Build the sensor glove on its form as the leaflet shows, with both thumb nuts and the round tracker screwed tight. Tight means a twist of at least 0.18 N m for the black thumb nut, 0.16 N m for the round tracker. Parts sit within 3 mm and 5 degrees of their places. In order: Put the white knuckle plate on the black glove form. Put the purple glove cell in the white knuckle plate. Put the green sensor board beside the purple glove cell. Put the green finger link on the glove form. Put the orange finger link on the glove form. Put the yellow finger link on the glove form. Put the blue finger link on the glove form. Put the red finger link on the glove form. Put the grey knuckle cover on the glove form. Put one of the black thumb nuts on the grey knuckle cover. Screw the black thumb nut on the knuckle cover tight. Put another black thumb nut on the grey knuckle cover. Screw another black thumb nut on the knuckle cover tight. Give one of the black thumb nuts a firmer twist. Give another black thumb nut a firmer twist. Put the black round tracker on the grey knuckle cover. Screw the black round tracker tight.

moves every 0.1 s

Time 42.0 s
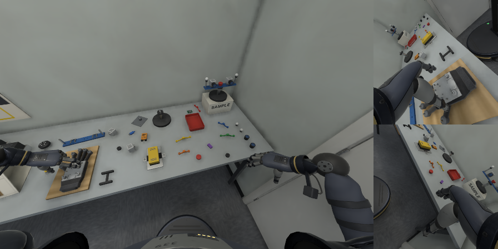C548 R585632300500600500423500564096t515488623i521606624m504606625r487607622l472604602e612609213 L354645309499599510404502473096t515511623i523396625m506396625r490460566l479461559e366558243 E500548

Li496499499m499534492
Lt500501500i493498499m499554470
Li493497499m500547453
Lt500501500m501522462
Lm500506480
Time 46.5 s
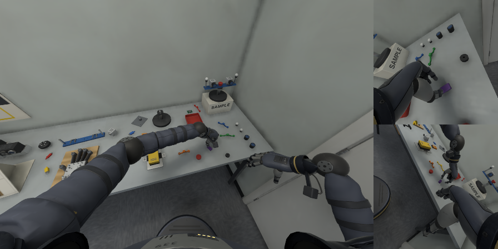C548 R585633300500600500423500564096t515488623i521606624m504606625r487607622l472604602e612609213 L540659355499600500420499441015t515474624i515432625m507456574r490460566l478461560e453591302 E500548

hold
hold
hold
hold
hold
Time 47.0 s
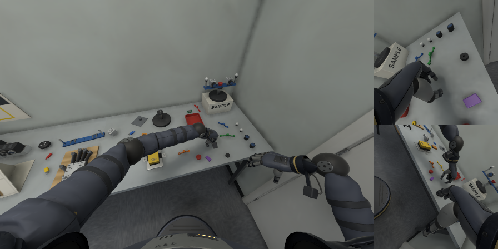C548 R585633300500600500423500564096t515488623i521606624m504606625r487607622l472604602e612609213 L539660355500600500420500441015t515474624i515432625m507456574r490460566l478461560e453592302 E500548

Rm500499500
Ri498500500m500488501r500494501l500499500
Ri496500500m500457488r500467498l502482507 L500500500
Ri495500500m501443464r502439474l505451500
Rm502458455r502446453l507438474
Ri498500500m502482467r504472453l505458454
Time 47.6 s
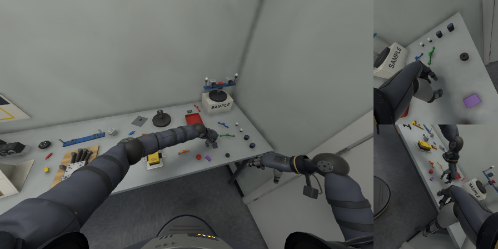C548 R585633300500600500423500564073t515488623i516604624m505548592r489546596l475553601e612609213 L539660355500600500420500441015t515474624i515432625m507456574r490460566l478461560e453592302 E500548

Rm501496486r502494474l503487462
Rm500498493r500499492l501500483
Rr500500494l501500494
R495501503500499500500t500507501i500493501l500500496 L500494500
R486502510500498500500t500512501i500489501 L500481499
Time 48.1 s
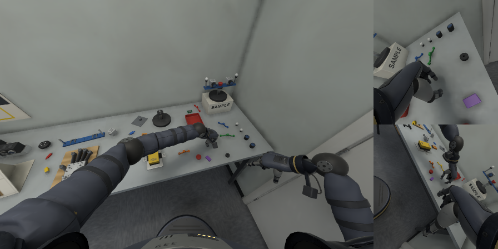C548 R584633301500600500422500563069t515490624i515603624m506543575r490540567l479539560e612609214 L539659355500600500420500441015t515474624i515432625m507456574r490460566l478461560e453591302 E500548

R475504517500495500500t500513501i500487501 L495469498
R465505523500492500500t500512500i500487500 L484461494500499500500
R459506528500489500500t500513500i500486500e494511543 L472463488e459486506
R456507530500485500500t500513500i500487500e488512550 L459473482e449490501
R454507531501481500500t500512500i500487500e485510554 L451485477e444495493
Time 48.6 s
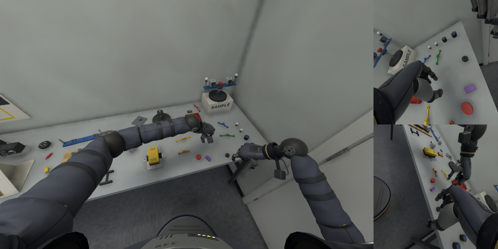C548 R565636314500600499412501548036t515511624i515581625m506543575r490540566l478539559e610613235 L528641350500600501420500440015t515474624i515432625m507456574r490460566l478461560e434585305 E500548

R455507530501477500500t500510500i500488500e481507556 L448493476499499500500e444498487
R458507528500474501500t500509500i500495500e478503555 L447496476e446497482
R462508525500472501500t500508500i500496500e476499551 L447497475499499500500e447495478
R468510522501471501500t500506499i500491499m500500499e476496546 L447497475
R473513518501471501500t500501500i499498500 L447497475
